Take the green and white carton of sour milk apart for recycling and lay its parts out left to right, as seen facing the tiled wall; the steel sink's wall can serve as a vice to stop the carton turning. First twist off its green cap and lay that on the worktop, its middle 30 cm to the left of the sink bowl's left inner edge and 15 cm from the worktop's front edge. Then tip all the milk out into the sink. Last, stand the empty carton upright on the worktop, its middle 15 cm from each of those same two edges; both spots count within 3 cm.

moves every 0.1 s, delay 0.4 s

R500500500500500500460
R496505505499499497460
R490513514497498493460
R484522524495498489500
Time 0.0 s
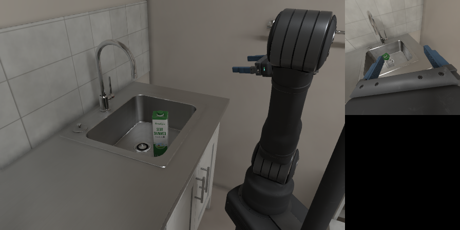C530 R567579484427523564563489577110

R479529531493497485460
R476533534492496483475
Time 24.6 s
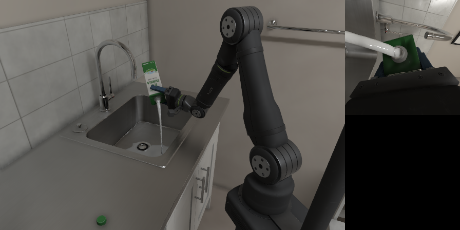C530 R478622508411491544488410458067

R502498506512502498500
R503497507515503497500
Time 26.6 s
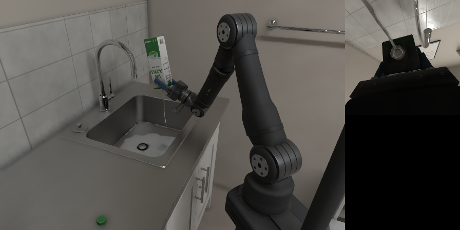C530 R484606518420456540459492409067

hold
hold
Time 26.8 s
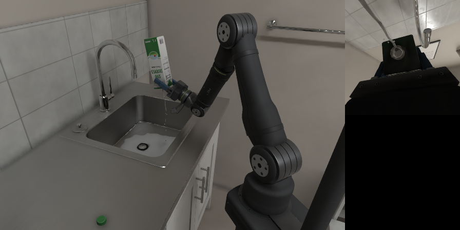C530 R484607518419456540459492409067

hold
hold
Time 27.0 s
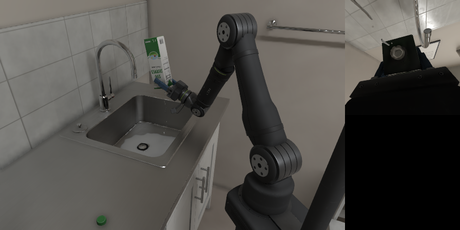C530 R484607518419456540459492409067

hold
hold
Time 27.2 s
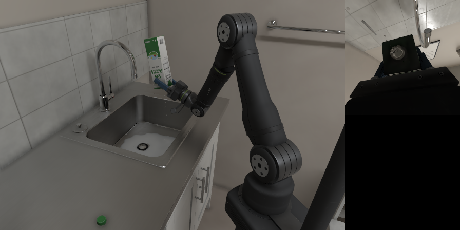C530 R484607518419456540459492409067

hold
hold
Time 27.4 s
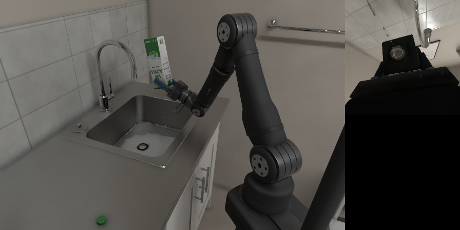C530 R484607518419456540459492409066

hold
hold
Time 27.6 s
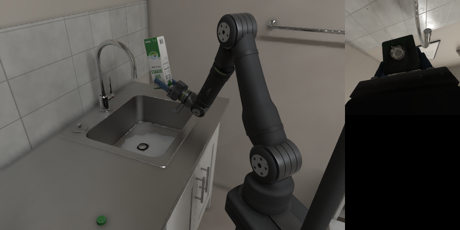C530 R484607518419456540459492409066

hold
hold
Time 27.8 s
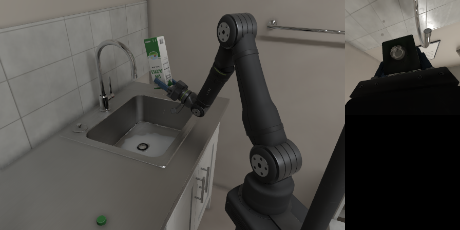C530 R484607518419456540459492409066

R500500500494497501500
R499501500486494501500
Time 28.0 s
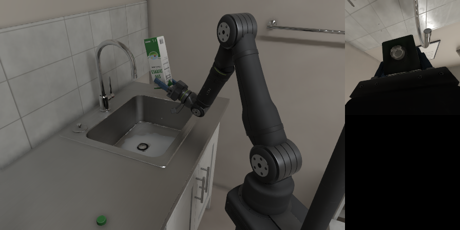C530 R484607518419456540459492409066

R499501499479491502500
R499501498474490503500
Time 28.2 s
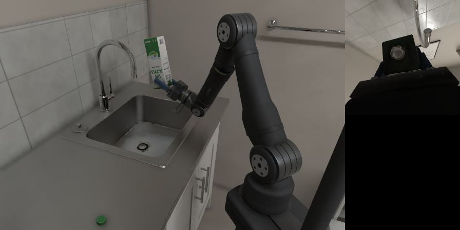C530 R484607518419456540459492409066

R500501497471490503500
R500500496470491503500
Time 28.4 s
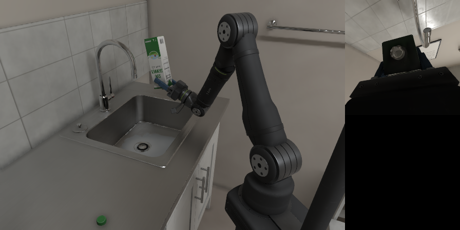C530 R484607518418459540462485409066

R500500495469492503500
R500500493469493503500
